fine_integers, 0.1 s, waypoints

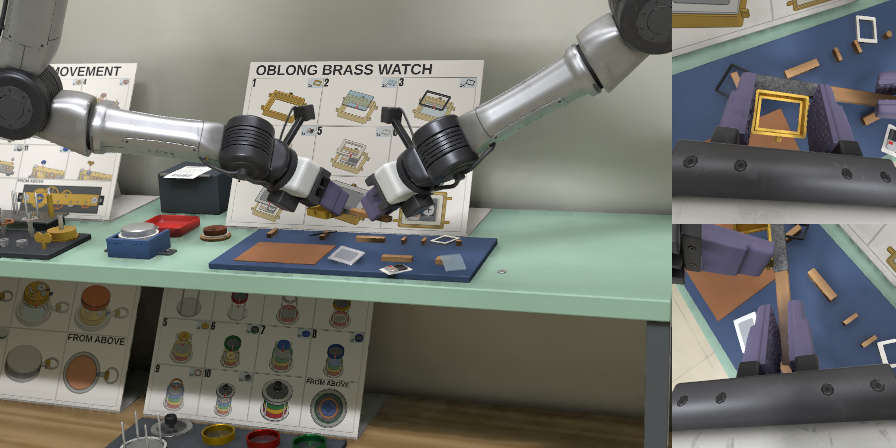R 251 -74 937, 40 71 -58, 88 -48 1, 11. L 279 16 936, 69 -41 -59, -51 -86 0, 45. Base. Camera -1285 -562 1331, 91 33 -25, 33 -94 -5
25054,-7413,93698,-21004,-12465,-10957,1097,27894,1586,93646,25122,-6822,12753,4480,0,0,0

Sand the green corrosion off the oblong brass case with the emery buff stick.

25172,-7176,93721,-21052,-12600,-10782,0,28138,1822,93685,25118,-6845,12858,3496,-10,8,5
